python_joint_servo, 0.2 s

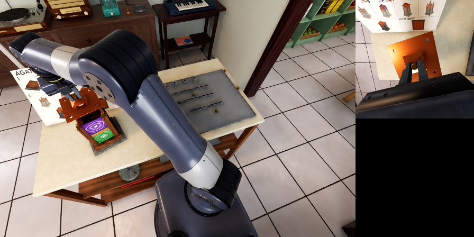R joints -41 44 54 -5 73 27, 523 376 290, 17 5 -98, 26 -97 0, 17. Torso joints 535. Base. Camera 8 132 757, 52 -18 -84, -33 -94 0
arm.servo_j([-0.711, 0.761, 0.941, -0.082, 1.277, 0.466])
arm.gripper.move(0.017)
torso.move(0.535)
base.move(0.000, 0.000, 0.000)

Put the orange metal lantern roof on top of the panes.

arm.servo_j([-0.709, 0.757, 0.947, -0.082, 1.274, 0.464])
arm.gripper.move(0.000)
